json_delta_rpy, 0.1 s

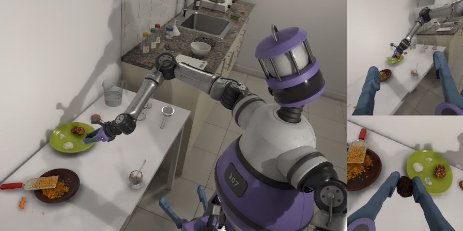R 601 -475 171, 65 -45 -62, -57 -82 0, 22. L 444 92 419, -1 -100 -7, -100 1 3, 100. Camera 733 491 1067, -39 -69 -61, -91 40 12

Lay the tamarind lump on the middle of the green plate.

{"right": {"position": {"x": 6.3, "y": -23.3, "z": 1.4}, "grip": 0.21}}
